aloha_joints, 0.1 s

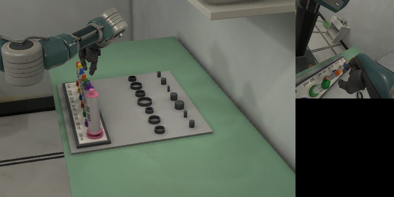R joints 85 43 -85 96 129 -80 -78, 447 -50 164, -7 11 -99, -59 79 13, 11, tips 15 28 124, 15 63 125, 6 44 74, -10 40 66, -21 39 60. Torso joints 678. Camera 590 -1511 805, 3 89 -46, 100 -4 -2
[1.483, 0.754, -1.486, 1.670, 2.258, -1.401, -1.358, 0.11, 0.015, 0.028, 0.124, 0.015, 0.063, 0.125, 0.006, 0.044, 0.074, -0.010, 0.040, 0.066, -0.021, 0.039, 0.060, 0.678]

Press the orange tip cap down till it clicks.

[1.483, 0.753, -1.488, 1.670, 2.256, -1.400, -1.359, 0.13, 0.016, 0.028, 0.124, 0.015, 0.065, 0.125, 0.006, 0.044, 0.074, -0.010, 0.040, 0.065, -0.021, 0.039, 0.060, 0.678]
